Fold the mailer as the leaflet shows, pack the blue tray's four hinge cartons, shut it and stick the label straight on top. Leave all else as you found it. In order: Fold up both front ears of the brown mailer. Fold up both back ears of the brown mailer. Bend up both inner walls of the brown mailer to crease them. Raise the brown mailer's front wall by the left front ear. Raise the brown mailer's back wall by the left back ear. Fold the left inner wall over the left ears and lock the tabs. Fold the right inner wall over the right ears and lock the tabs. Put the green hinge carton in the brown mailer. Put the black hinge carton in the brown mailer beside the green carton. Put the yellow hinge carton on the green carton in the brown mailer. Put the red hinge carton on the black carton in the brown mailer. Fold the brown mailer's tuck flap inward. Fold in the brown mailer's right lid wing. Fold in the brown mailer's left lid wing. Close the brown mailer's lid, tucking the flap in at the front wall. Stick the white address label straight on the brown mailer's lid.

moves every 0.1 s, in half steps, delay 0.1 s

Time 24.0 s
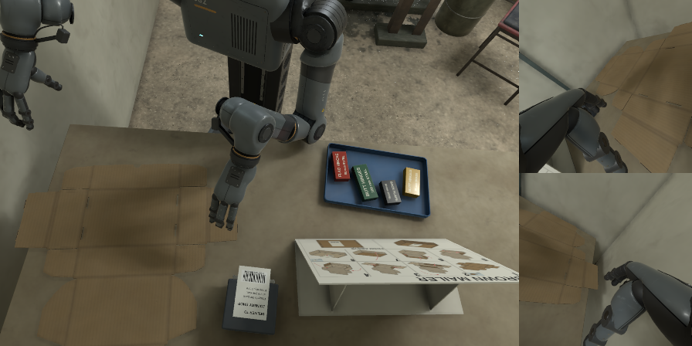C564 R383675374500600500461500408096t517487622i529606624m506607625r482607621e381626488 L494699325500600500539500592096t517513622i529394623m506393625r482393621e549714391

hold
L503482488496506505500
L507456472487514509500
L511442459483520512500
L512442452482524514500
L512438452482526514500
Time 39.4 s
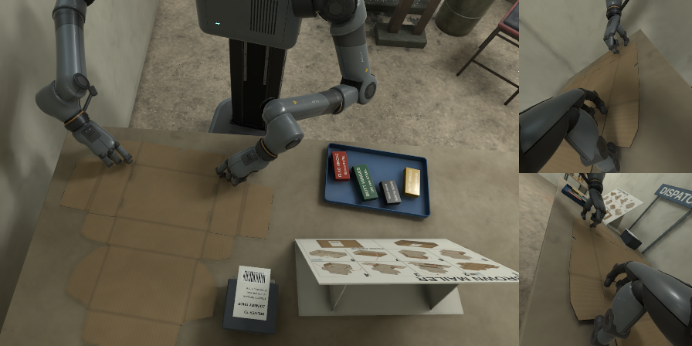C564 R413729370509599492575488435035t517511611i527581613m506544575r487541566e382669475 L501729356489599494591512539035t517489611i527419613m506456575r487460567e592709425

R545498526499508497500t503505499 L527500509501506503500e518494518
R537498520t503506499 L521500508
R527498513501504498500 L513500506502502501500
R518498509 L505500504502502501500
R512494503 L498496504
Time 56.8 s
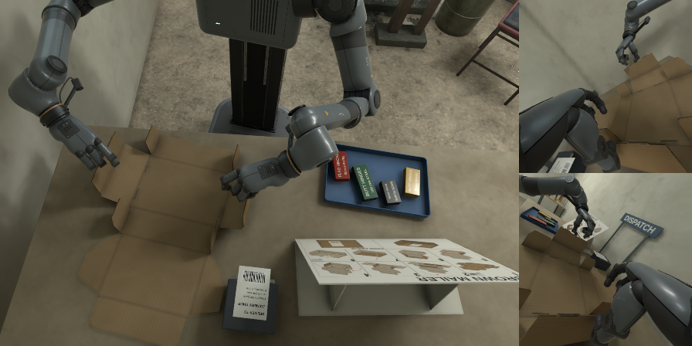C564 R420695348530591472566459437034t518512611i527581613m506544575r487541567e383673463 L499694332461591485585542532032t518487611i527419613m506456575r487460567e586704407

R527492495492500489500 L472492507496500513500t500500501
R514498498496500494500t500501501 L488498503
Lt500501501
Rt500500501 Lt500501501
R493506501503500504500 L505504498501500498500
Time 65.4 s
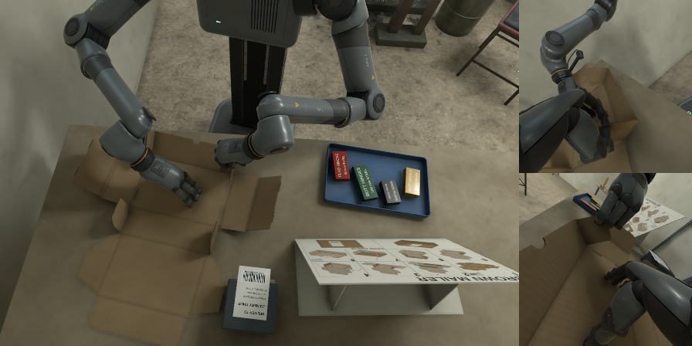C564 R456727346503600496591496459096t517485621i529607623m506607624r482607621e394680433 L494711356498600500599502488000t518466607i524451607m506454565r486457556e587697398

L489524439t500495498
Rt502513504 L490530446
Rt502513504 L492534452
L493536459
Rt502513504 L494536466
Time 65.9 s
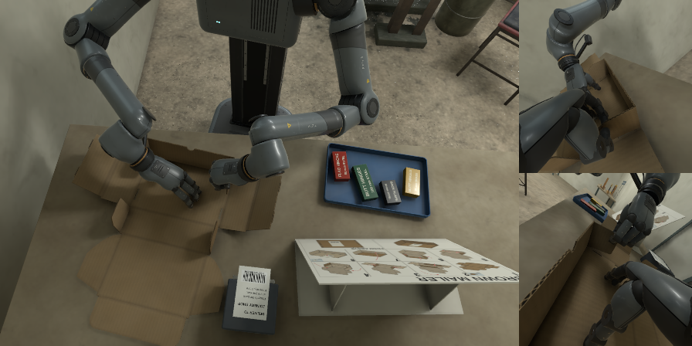C564 R456727345503600496591496459096t517486622i529607623m506607624r482607621e394680433 L492717343498600500599502488000t518465607i524450607m506455563r486457556e580695392

Rm500499502 L497528479
L499518488
Rt502514504
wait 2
Rm500499501 L499506493
hold
L499506493
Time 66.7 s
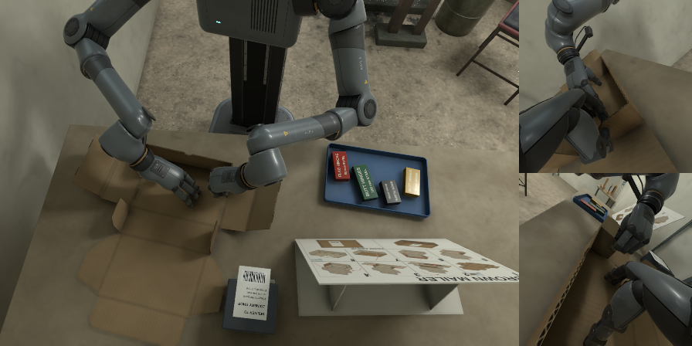C564 R456727346503600496591495459096t517487622i529607623m506608625r482607621e394680434 L491719341498600500599502488000t518465607i524451607m506455563r486457556e579695391

Lt500494498i499506497
L499506493
hold
Rt502514504 L499506493
hold
Lt501495498i500505497
Lt500498499i500502499
Rm500498500 Lt500501500i500499500
hold
Rt502514503 Lt500502500i500498500
Rt502513503 Lt500503500i500497500
Rm500498502 Lt500505500i500495500m500500501
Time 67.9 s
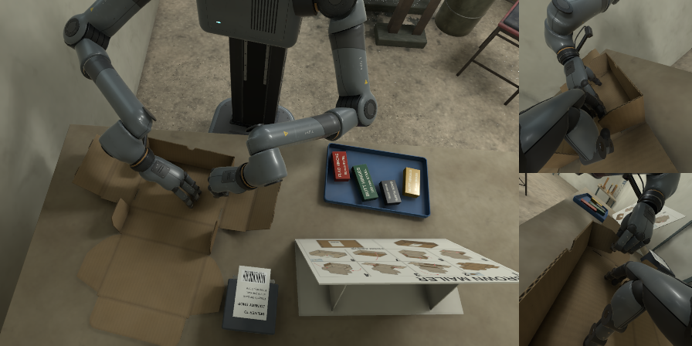C564 R456727345503600497591496459096t517486622i529607623m506607624r482607621e394680433 L491719341499600500599501488000t517467607i524449607m506455563r486457556e579695391

Lt500509500i501486501m500501505r500501505
Lt500512501i502482502m500500506
Rt502515504 Lt500512502i502481501m500500506r500501505
Rm500498502 Lt500510502m500500506r500501505
Rt502516504 Lt500504499m500501505r500501505
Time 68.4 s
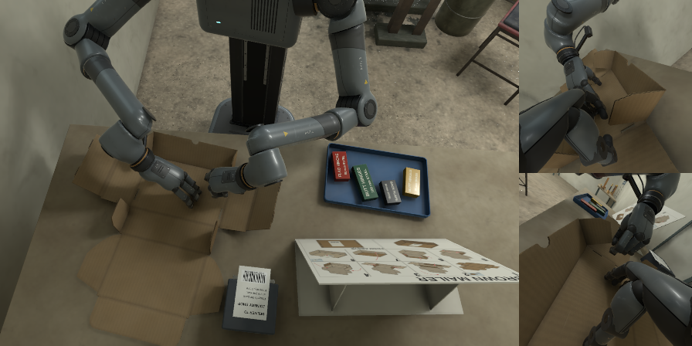C564 R456727345503600497591496460096t517485621i529607623m506607624r482607621e394680433 L491719341499600500599501488023t517481608i526428609m506455570r487458561e579695391

Lt500501499m500501504r500501504
Rt502516505 Lr500501503
Rt502517505 L498504490
L492504461493500501500
L487504421483500503500
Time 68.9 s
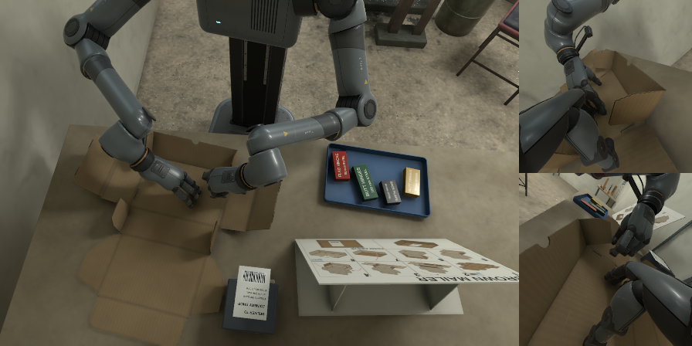C564 R456727345503600496591496459096t517486622i529607623m506607624r482607621e394680433 L491719340498600499599502488026t518483608i527425608m506456574r487460567e578694390

L482502398478500505500
L478500394476500504500
L479498397476500504500
Rt502516504 L479498401478500505500
L482500414480498504500
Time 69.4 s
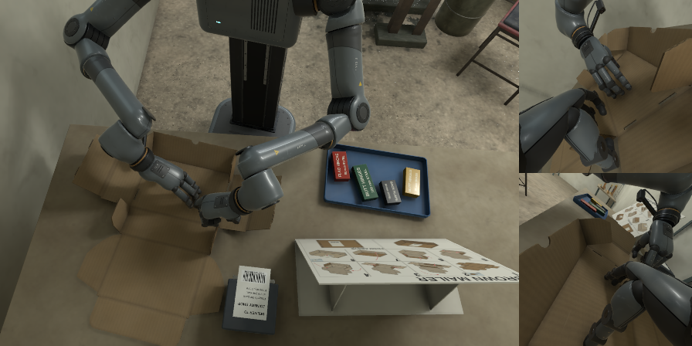C564 R456727345503600496591496459096t517487622i529607623m506608624r482607621e394680433 L486717314494598479599503487026t518483608i527425608m506456575r487460567e569687381

L485502430483500503500
L492504456490500502500
Rm500497502 L496504480
hold
Lt500498500i500501501
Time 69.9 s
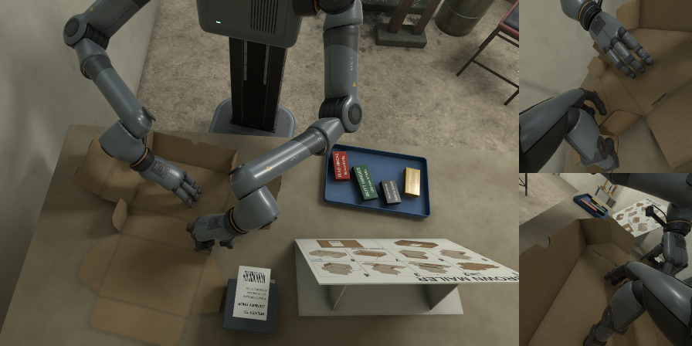C564 R456727345503600497591496459096t517487622i529607623m506608625r482607621e394680433 L483716303492595470599504487026t518483608i527425608m506456575r487460567e565685379

Lt500495500i500504501
Lt500495500
Rt502517504 Lt500496500i500505500
Rm500497501 Lt500497500i500506500
hold
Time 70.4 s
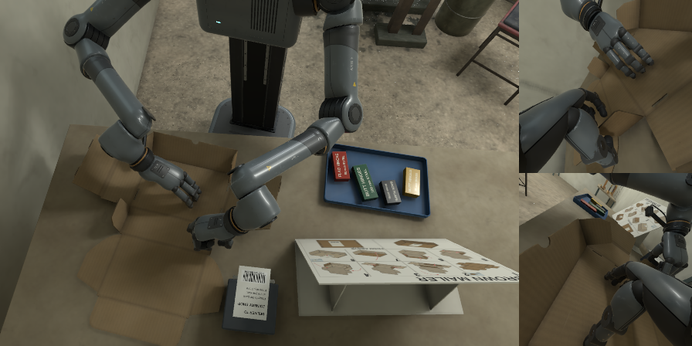C564 R456727345503600497591496459096t517487622i529607623m506607625r482607621e394680433 L483716303492595470599504488019t518478608i526430609m506456575r487460567e565685379

Lt500498500i500505500
Lt500498500i500506500
Lt500498500i500506500
Lt500497500i500506500
Lt500496500i500506500
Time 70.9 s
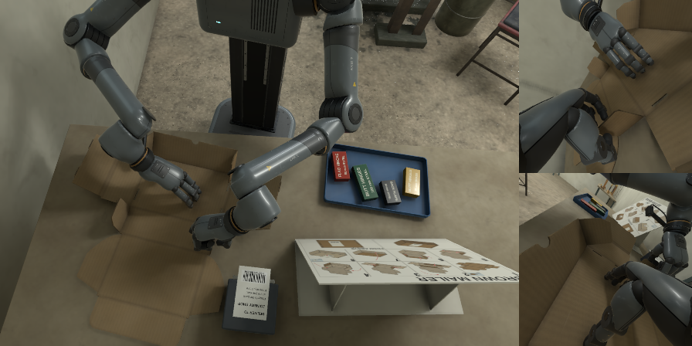C564 R456727345503600497591496459096t517487622i529607623m506608624r482607621e394680433 L483716303492595470599504488011t518475608i525438609m506456575r487460567e565685379

Rm500496501 Lt499496500i499506500
Rt502518504 Lt499496499i499506499
Rm500496502 Lt500496499i500506499
Rt502518505 Lt500496500i499505500
Lt500496500
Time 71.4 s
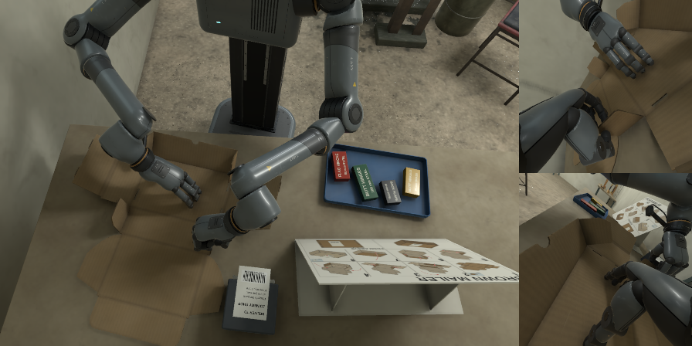C564 R456727345503600497591496459096t517486622i529607623m506608624r482607621e394680433 L483716303492595470599504488001t517469607i524447609m506456575r487460567e565685379

Lt500496500i500502500
Rt502518505 Lt500499499
Lt501498499i500503498m500500499r500500499
Lt501496498i500505497m500500497r500500497
Lt501494497i500505496
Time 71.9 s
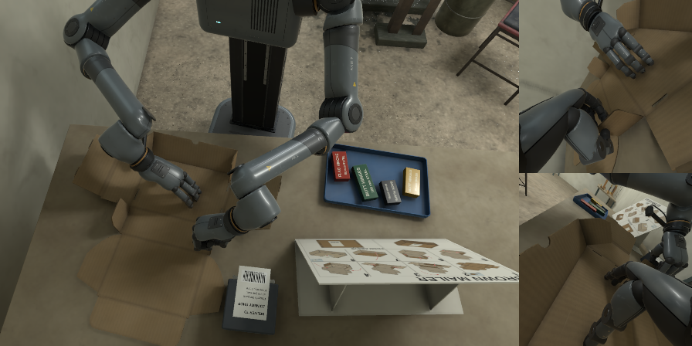C564 R456727345503600497591496459096t517487622i529607623m506608625r482607621e394680433 L483716303492595470599504488000t517467607i524451608m506456573r487460565e565685379

Rm500495502 Lm500500497r500500497
Lt501494498i500505497m500500497r500500497
Lm500500497r500500497
Lm500500497r500500497
Rt502517504 Lt501494498i500506497m500500497r500500497
Lt501493497i500507496m500500497
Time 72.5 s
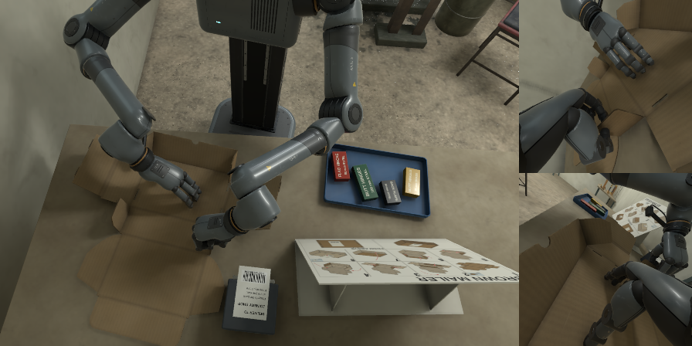C564 R456727345503600496591496459096t517487622i529607623m506608625r482607621e394680433 L483716303492595470599504488000t517466607i524450609m506456568r487460560e565685379

Rt502516504 L499508493m500500497r500499497
L500510491m500500497
hold
L500510491m500499498r500499499
hold
Rm500494501
L502510492t501492497i500508495r500499500
L502506496t501490496i499510494
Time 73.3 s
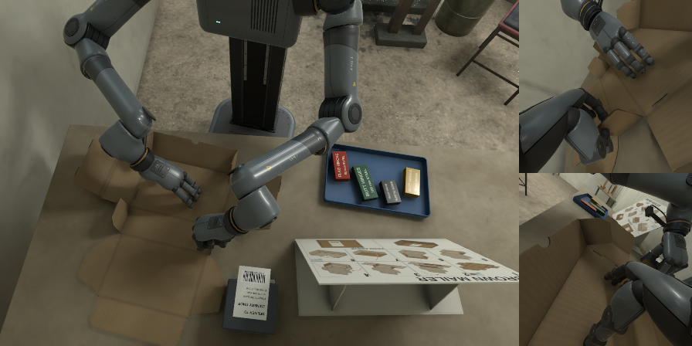C564 R456727345503600497591496459096t517487622i529607623m506607624r482607621e394680433 L483716303492595470599504488000t517466607i524451608m506455564r487458557e565685379

Rm500494502 L504500502t501489495
L504496511i499510493
L505490518
Rt502518504 L506488525
L509488533
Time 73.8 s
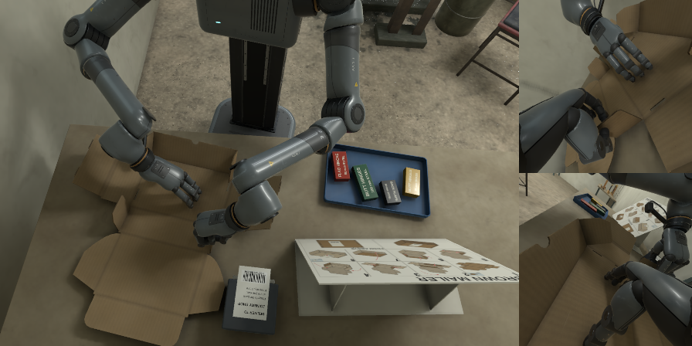C564 R456727345503600497591496460096t517486622i529607623m506607624r482607621e394680433 L484714306492595470599504488000t517465607i524450609m506455563r486457557e568686381

L510490540
L510494545
L510500549
L510506549
Rt502519504 L510516549
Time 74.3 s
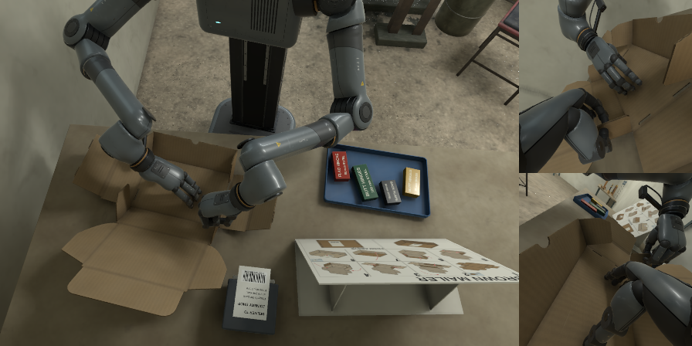C564 R456727345503600497591496460096t517486622i529607623m506607624r482607621e394680433 L487712318492595469599504488000t516464607i524450609m506455563r486457557e576691386

Rm500494503 L509522546
L507526541
Rt502519505 L506530534
L505530527
Rt502519505 L502530519t503491496i499511491r500500499
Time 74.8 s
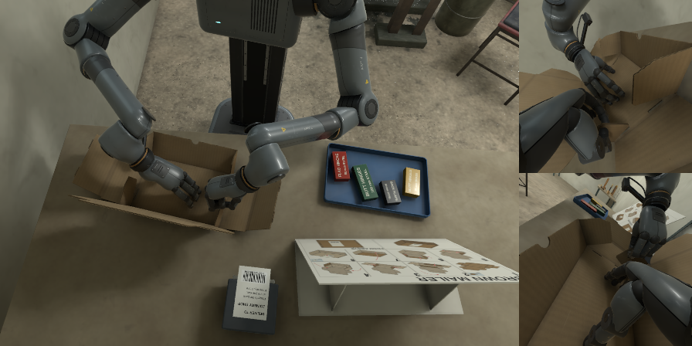C564 R456727345503600497591495460096t517487622i529607623m506607625r482607621e394680433 L489717329492595469599504488000t516464607i524450609m506455563r486457557e581696393

L500526509
L499522502
hold
Rm500494501
Rt502518504
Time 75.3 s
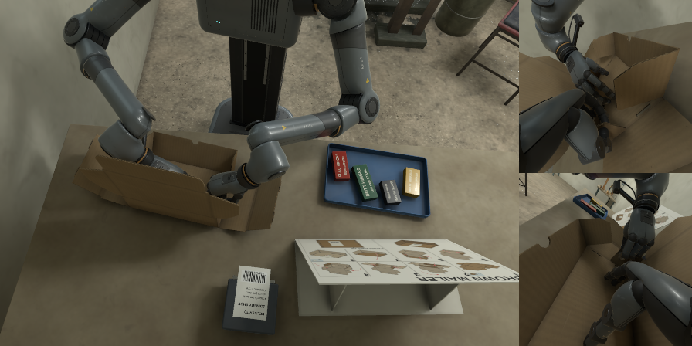C564 R456727345504600496591495459096t517488622i529607623m506607625r482607621e394680434 L490720331492595469599504488000t516464606i524451609m506455563r486457556e582697395

hold
R497536501
R497520501
R497496501
R500466500
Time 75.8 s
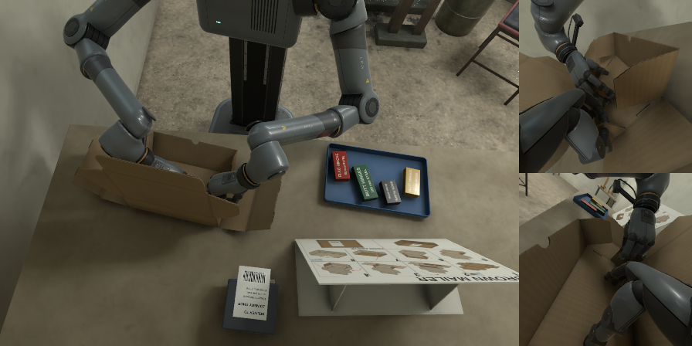C564 R456727346503600498591497459096t517490623i529607623m506607625r482607621e393679433 L489720331492595469599504488000t516465606i524451608m506455563r486457556e582697395

R501436498t502511502m500498500
R501416498t499492499m500504499
R499406497t499485497m500505499
R499404497t498484496
R498414499 Lt503491497
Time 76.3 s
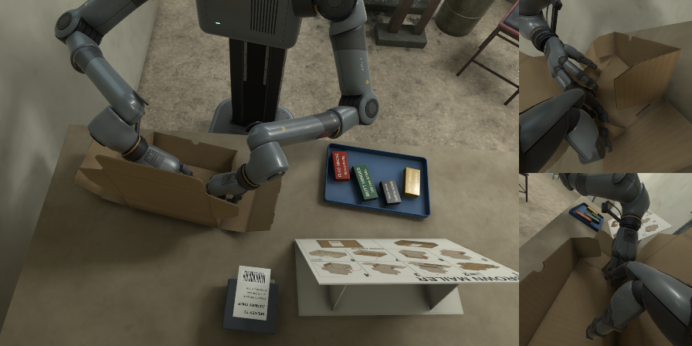C564 R456707346504600498591496459096t518494624i529607623m506606625r482607621e390672431 L489720331492595469599504488000t516465606i524451608m506455563r486457556e582697395

R498450499
R501484498
hold
hold
hold
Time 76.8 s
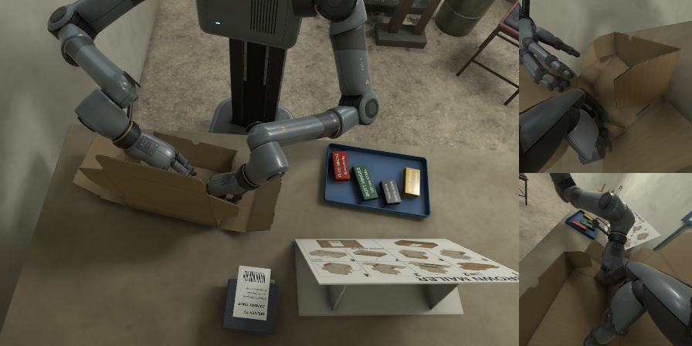C564 R456698346504600498591496459096t517487622i529607623m506607625r482607621e390669430 L489720331492595469599504488000t516465606i524451608m506455563r486457556e582697395

hold
R499504497
hold
R499504497
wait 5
Rt501500500
Rt516505502i501506497m500504499r500501500
Rt546536499i502517491m500515497r499508497
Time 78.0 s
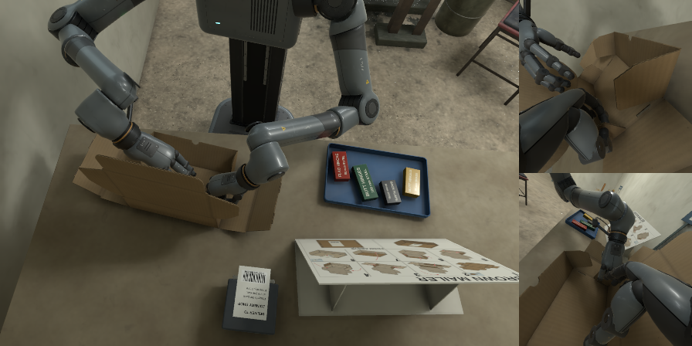C564 R456698346504600498591496459096t517487622i529607623m506607625r482607621e390670430 L489720331492595469599504488000t516465606i524451608m506455563r486457556e582697395

Rt560567482i503530480m500526492r498520491
Rt543590462i504531476m500535484r497525486
Rt502585454i503522482m500528484r497527481
Ri501510491m500517488r498517486
Ri501504495m500510490r499510491
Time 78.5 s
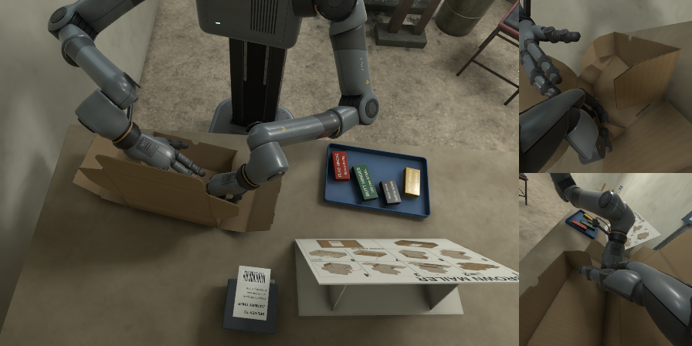C564 R456698346504600498591496459040t578585583i533639601m506646609r479637604e390670430 L489720331492595469599504488000t516465606i524451608m506455563r486457556e582697395

Rt489509496r499505495
R493504501498500499500t494505499i500500499
R461510526492496489500t495503499i501504495m500501499
R427520551485490480500t498501499
R407524564483488474500 L501510498
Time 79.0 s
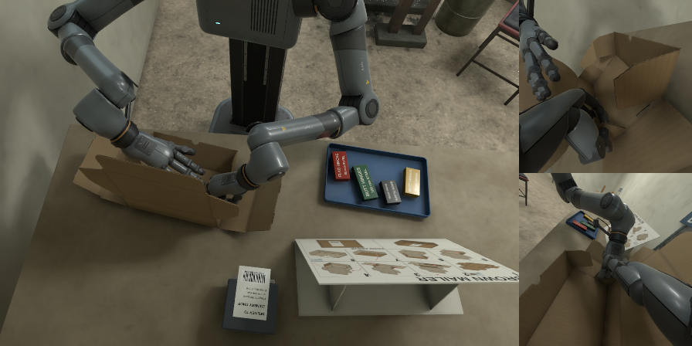C564 R451700349509599494592489462028t561602575i533639602m506653601r478644597e386671441 L489720331492595469599504488000t516465606i524451608m506455563r486457556e582697395

R407526564483488474500t498501499
R410530563483488474500t495503500
R413534560483488476500t497502500
R418544556484490477500 Lt504491497i499511492
R428554548487490481500e513526551
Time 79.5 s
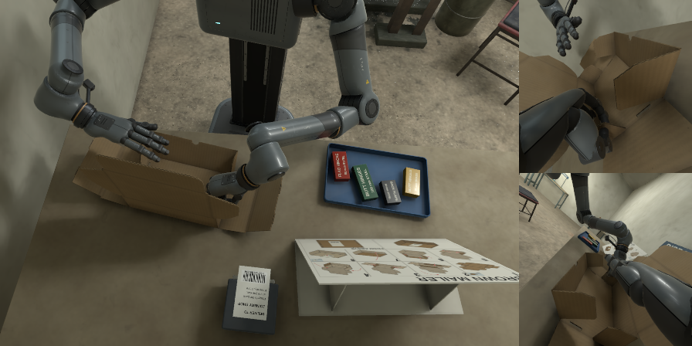C564 R428707366533592480590463476027t558603574i533640600m506653602r478644597e384675467 L489720331492595469599504488000t516465606i524451608m506455563r486457556e582697395

R458560528493494488500e512522526
R487562509
R499558497t501500500
R500548491
R499534484504498502500
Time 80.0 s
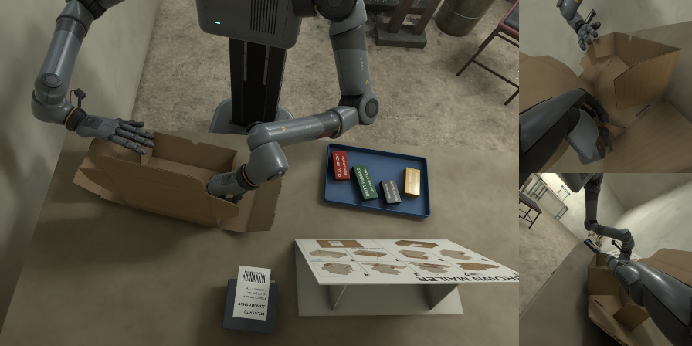C564 R421721371541588477587455481027t559603574i533640600m506653602r478644597e387681469 L489720331492595469599504488000t517465606i524451608m506455563r486457556e582697395

R497524479
R496524471506498501500t498501500
R497524470508496502500i500496504
R497524470510496503500i499496504
R497526470512496503500t500500501
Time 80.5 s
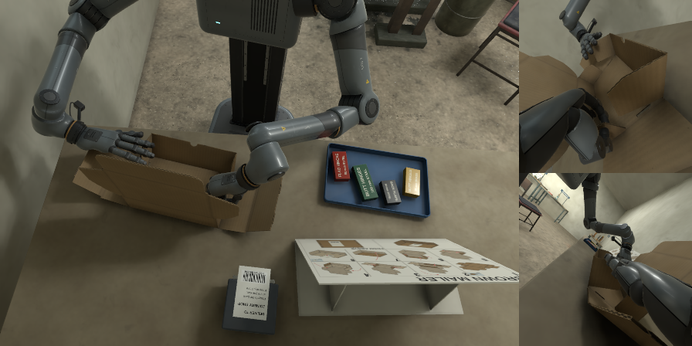C564 R421725364544588482586453482030t559603574i534646592m506653601r478644597e389684459 L489720331492595469599504488000t517465606i524451608m506455563r486457556e582697395

R497530470512494503500t501499500i499495505
R498534472512492503500i499495505
R495538478511492505500t499501500i499494505
R496538485511494505500t498501500
R498530495t498501500i499493506
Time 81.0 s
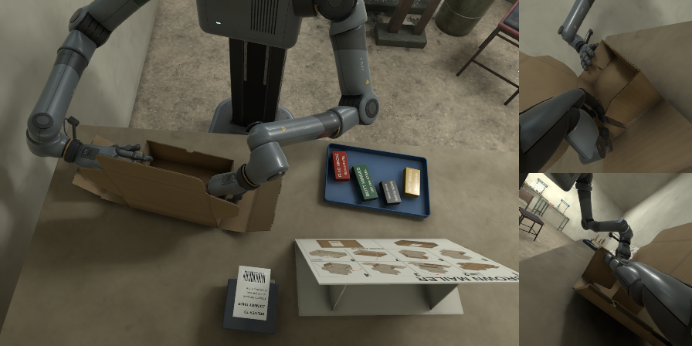C564 R420730357546588493586453481031t560603574i534647591m506653601r478644597e392685445 L489720331492595469599504488000t517465606i524451608m506455563r486457556e582697395

Ri499494505
Rt499500500i499494506
Ri499494507r500497503
Ri499494508r500497504 Lt503493498i500509494
Rr500496504 L501504498t501498499i500503498
Ri499493509 L501494498t500501500i500499500
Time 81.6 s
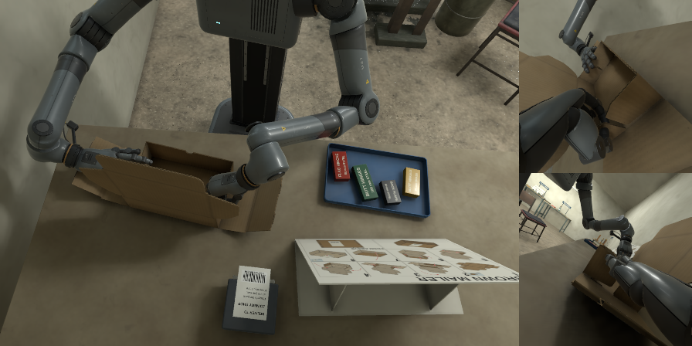C564 R420731357546588494586453482030t558603574i534645591m506653601r478646595e393685445 L489720331492595469599504488000t517465606i524451608m506455563r486457556e582697395

Ri499493510r500496505 L500470496t500502500i500499500
Rr500498503 L499440497t500502500i500498500
Ri499492510 L501414498t500502500i500498500
Rr501496505 L499402497500500500500t500506501i501493500m500500501r500501502
R498520504r501495506 L499404497t500511501i501485500m500501505r500501505
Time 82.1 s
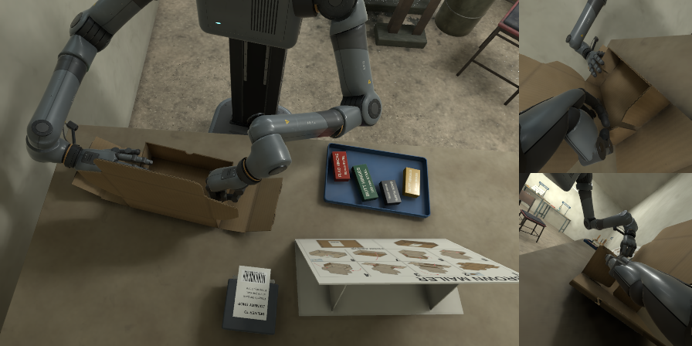C564 R420730357547588493586453481029t558603574i534645593m506653601r478646595e393685445 L490706331493595470599504488000t517468607i524448609m506455563r486457556e582691389

Ri499492510 L499416497t501514501i502481500m500502507r500503507
R498520504504498506500i499491510 L499450497t501512501i502482500m500502507r500502507
Ri499491511 L499484497t500508500i501489500m500500506r500501505
Lt500503500m500499505r500500504
Ri499491511r501496505 Lt500499499
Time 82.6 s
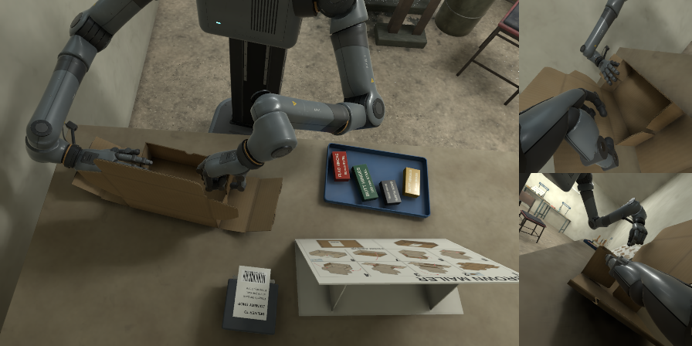C564 R420730356547588494586453482029t558603574i534644594m506653601r478645597e393685444 L490691331493595470599504487026t517484608i526426609m506457572r487460565e581687385

Ri499489512 Lm500500502
Ri499490511 Lt500499500
L496502498
Ri499490510 L496500500
L496498500
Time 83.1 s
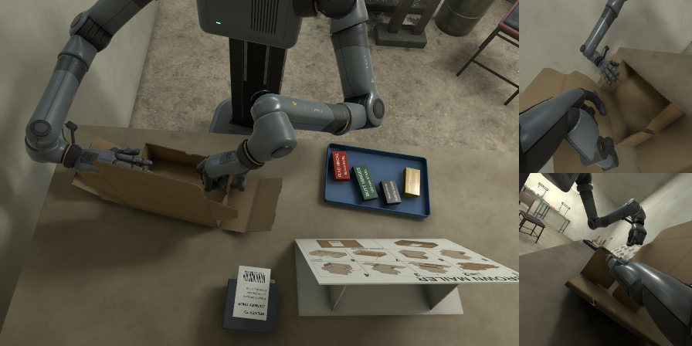C564 R420729356547588493586452481029t558603574i533643596m506653601r478645597e393685444 L490691331493595470599504487025t517482608i527425609m506456575r487460567e581687385

Ri499490510
hold
Rr500496504
hold
Lt500502503i500497505m500500504
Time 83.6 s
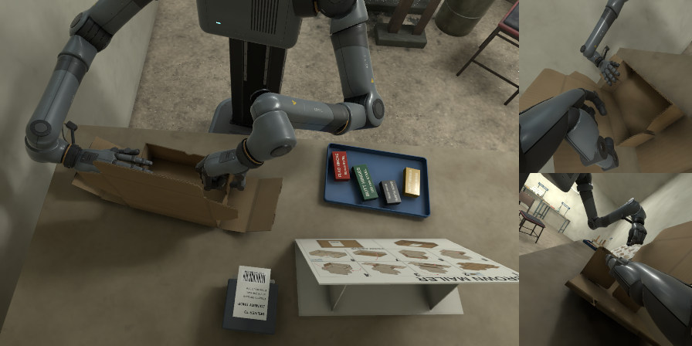C564 R420730356547588493586452481028t558603574i533642597m506653601r478644597e393685444 L490691331493595470599504487025t517482608i527425609m506456575r487460567e581687385

Lt500509511i501487513m500498520
Ri499492509 Lt499521515i502476515m500477541
Lt500526511i502474509m500445544
Lt500522504m500446529
Ri499492509 Lm500458509
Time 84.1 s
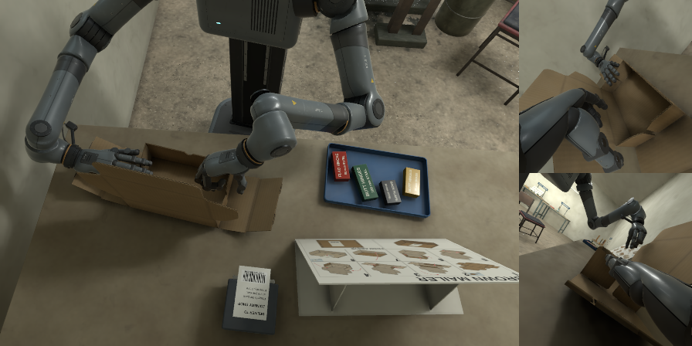C564 R420730356547588494586452481029t558603574i533644595m506653601r478644597e393685444 L490691331493595470599504487088t517508623i529395624m506413625r487460567e581687385

Li500498499m500480500
Ri499492509
hold
hold
hold
Ri499491510 L539500497508494506500t500496501i500503500m500505500e522512519
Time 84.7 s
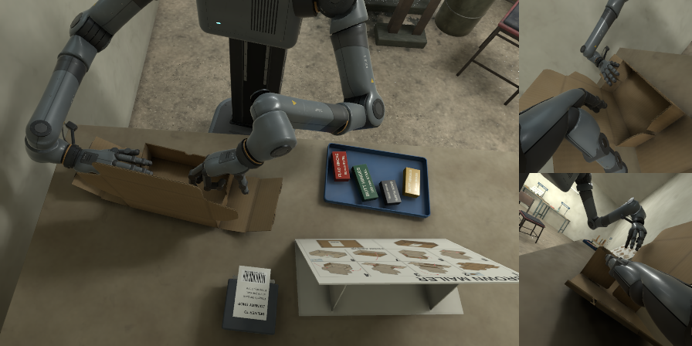C564 R420730356547588494586452481029t558603574i534644595m506653601r478644597e393685444 L490691331493595470599504487096t517513622i529397625m506393625r487460567e581687385

Rr500497504 L576498494515490510500t500490502i499508500m500511500e543518534
L563500495510492507500t500487502i499510500m500512500
L524500496t500485501i499508499m500512500
Ri499491509 Lt500489500i499507499m500512500
Rr500497504 L501502498503500499500t500491499i499510499m500512500
